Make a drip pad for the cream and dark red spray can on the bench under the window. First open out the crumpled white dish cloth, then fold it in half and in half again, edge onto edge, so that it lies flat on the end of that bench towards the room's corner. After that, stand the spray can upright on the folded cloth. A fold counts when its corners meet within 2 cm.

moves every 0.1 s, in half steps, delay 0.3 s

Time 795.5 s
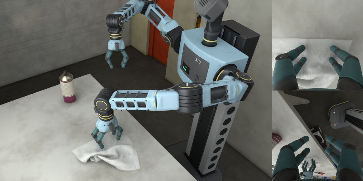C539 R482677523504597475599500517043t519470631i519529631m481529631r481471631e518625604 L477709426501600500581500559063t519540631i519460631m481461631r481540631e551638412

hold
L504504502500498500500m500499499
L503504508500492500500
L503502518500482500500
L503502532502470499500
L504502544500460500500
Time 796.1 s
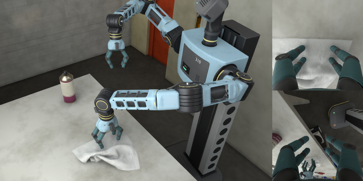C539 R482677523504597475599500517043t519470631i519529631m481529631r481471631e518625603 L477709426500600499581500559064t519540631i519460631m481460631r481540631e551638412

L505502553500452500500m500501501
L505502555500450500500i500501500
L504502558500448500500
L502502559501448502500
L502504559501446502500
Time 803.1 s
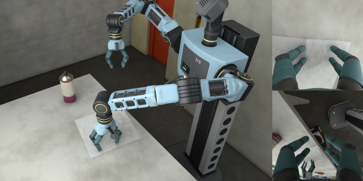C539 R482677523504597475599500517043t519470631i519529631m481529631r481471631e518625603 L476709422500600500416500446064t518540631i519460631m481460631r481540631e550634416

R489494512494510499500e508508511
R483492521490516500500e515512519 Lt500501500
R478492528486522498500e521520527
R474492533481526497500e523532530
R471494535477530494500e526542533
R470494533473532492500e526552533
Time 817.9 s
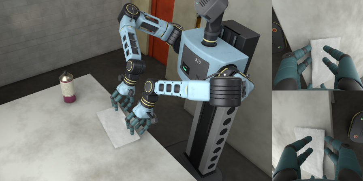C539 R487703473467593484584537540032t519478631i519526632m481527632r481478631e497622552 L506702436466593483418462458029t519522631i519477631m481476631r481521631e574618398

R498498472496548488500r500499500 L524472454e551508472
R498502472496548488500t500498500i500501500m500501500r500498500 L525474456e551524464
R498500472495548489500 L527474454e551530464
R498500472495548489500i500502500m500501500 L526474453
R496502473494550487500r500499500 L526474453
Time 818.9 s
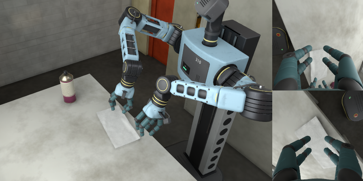C539 R487698464476597496596524485035t519475632i519526631m481525631r481475631e498622539 L516688420466593483418462458028t519522631i519478631m481478631r481521631e596621387

R496502473495550489500 L526474453
R496502473495550489500t500499500i500502500m500502500 L525474456
R496502473496548488500r500499500 L525474456
R496500473494548487500t500498500m500502500r500498500 L525474456
R496500473494548487500i500501500 L524474454
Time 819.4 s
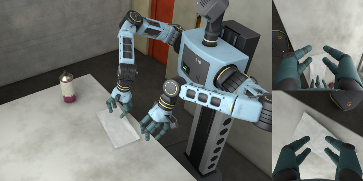C539 R486698458484599501587515453039t519473632i519527631m481527631r481473631e500624532 L521683410466593483418462457028t519522631i519478631m481478631r481521631e606627383

R494500475494550487500i500502500 L524474454
R496500476495548489500m500501500 L522474455
R496502476496546488500i500501500 L523476457
R496502481496540491500 L521480463
R497500485497530492500 L518484473
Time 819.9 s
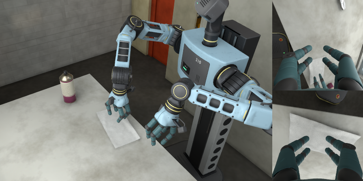C539 R486699453493600502568506427042t519471632i519529631m481529631r481471631e501628526 L525678401466593483418462458028t519522631i519478631m481478631r481521631e615632381

R500500493497520495500 L511488485
hold
hold
hold
hold
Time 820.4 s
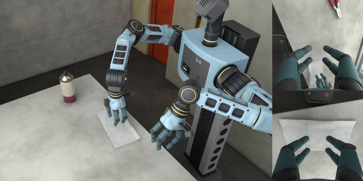C539 R485699448500600501547501412043t519471632i519530631m481529631r481471631e502631522 L529675393466593483418462457028t519522631i519478631m481478631r481521631e620636381

hold
hold
R500498503 L501498504
hold
hold
R501498504
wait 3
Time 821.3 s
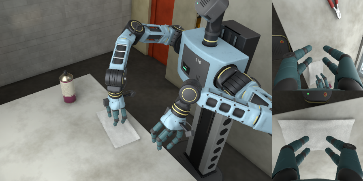C539 R485699448500600500545500411043t519471632i519530631m481529631r481471631e502631522 L529674393467593483418462458028t519522631i519478631m481478631r481521631e620636381

R502510503
R502524503
R502540503
R502546503
R504544502
R502536503
R502524503
R502516503
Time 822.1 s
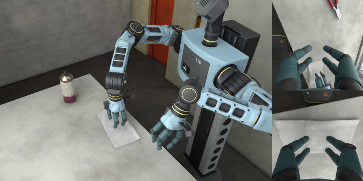C539 R485703448500600500545500411043t519471632i519530631m481529631r481471631e501633522 L529674393467593483418462458028t519522631i519478631m481478631r481521631e620636381

hold
hold
Rt500501500i500499500m500499500r500501500
hold
L500498503
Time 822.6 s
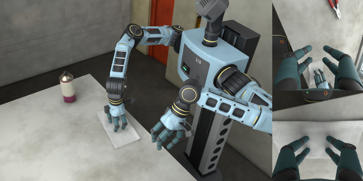C539 R485709448500600500545500411043t519471631i519530631m481529631r481471631e501635521 L529674393467593483418462458028t519522631i519478631m481478631r481521631e620636381

Rt500506499i500492499m500492499r500508499
Rt500510498i500486497m500486497r500514497
Rt500512497i500482495m500482495r500518495
Rt500509498i500487497m500487497r500513497
Ri500495499m500495499r500506499
Rt500501501i500500501m500500501r500500501
Rt500498501i500504502m500504502r500496502
Rt500494502i500508503m500508503r500492503
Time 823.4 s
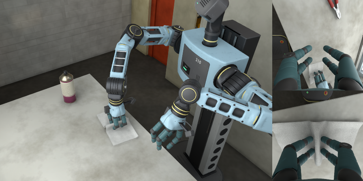C539 R485710448500600500545500411015t519483629i519514628m481513628r481486628e501636521 L529674393467593483418462457028t519522631i519478631m481478631r481521631e620636381

Rt500493502i500510503m500510503r500490503
Rt500493502m500509502r500491502
Rt500494501i500507501m500507501r500492501
R500502503i500505501m500505501r500494501
Rt500497500i500505500r500495500
Rt500501500i500500499m500499500r500499500
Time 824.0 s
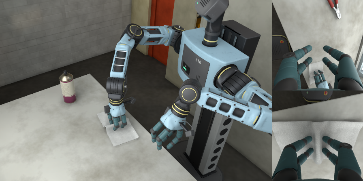C539 R485709448500600500545500411025t519479631i519520630m481520630r481481631e501636521 L529674393467593483418462458028t519522631i519478631m481478631r481521631e620636381

Rt500506499i500492498m500492498r500508498
Rt500510497i500485496m500486496r500516496
Rt500511497i500483496m500484495r500518495
Rt500509498i500486496m500487496r500514496
Rt500507498i500490497m500491497r500509497
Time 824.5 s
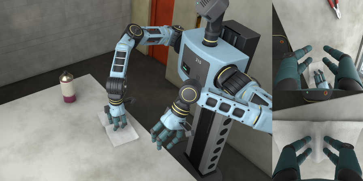C539 R485709448500600500545500411031t519476631i519523630m481523631r481476631e501636521 L529674393467593483418462458028t519522631i519478631m481478631r481521631e620636381

Rt500506499i500493498m500493498r500506498
Rt500505499i500495499m500493498r500507498
hold
Rt500505499i500494498m500492497r500508497
Rm500491497r500509497
Ri500493498
Rt500506498
R501494502i500492497m500490496r500510496
R502484499t500507498
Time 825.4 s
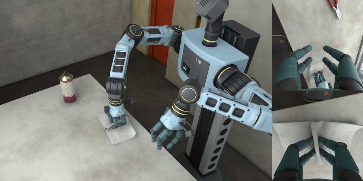C539 R485709448500600500545500411001t519489629i519506628m481509628r481491628e501636521 L529674393467593483418462458028t519522631i519478631m481478631r481521631e620636381

R501464494
R502438489m500489496r500511496
R502416479497500500500t500507497i500491496
R503400466493500497500
R502388454489500495500t500508497i500490496r500512495
R503384444485498493500m500488495
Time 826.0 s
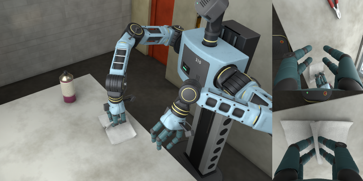C539 R485705447500600500545500411000t519490630i519506628m481508629r481491629e501634521 L529674393467593483418462458028t519522631i519478631m481478631r481521631e620636381

R502382440481498491500
R502386440480500489500
R500410454478500489500
R494446475474500487500
R485490503471500486500
